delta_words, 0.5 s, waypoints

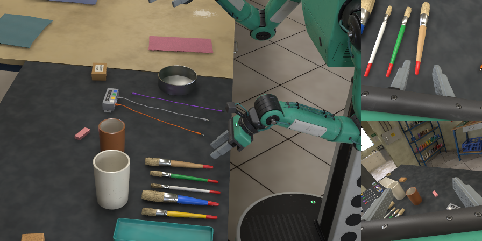R -17 823 1845, -70 14 -70, -67 23 71, 110. L 157 1108 1428, -67 74 3, 5 1 100, 41. Camera 2038, 3 58 82, 100 -5 0

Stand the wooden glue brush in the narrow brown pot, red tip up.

R right 0 tipaway 0 L left 19 down 55 near 4 tipaway 1 ccw 1
